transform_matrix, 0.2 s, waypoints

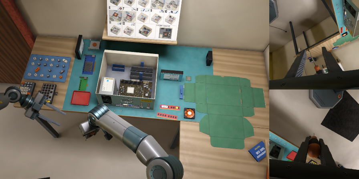R 538 -119 1215, -4 29 -95, -58 77 26, 29. L 621 64 1158, -17 -76 -63, 91 -37 20, 50. Base. Camera 200 -381 2401, 45 6 -89, 10 -99 -1
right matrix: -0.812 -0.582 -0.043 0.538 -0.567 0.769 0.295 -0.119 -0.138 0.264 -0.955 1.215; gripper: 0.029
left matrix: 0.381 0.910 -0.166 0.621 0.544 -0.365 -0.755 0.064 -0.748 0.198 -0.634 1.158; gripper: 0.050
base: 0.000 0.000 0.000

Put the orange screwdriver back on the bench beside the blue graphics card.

right matrix: -0.988 -0.148 -0.049 0.546 -0.156 0.921 0.356 -0.062 -0.008 0.360 -0.933 1.193; gripper: 0.020
left matrix: 0.080 0.918 -0.389 0.599 0.448 -0.381 -0.808 0.085 -0.890 -0.110 -0.442 1.162
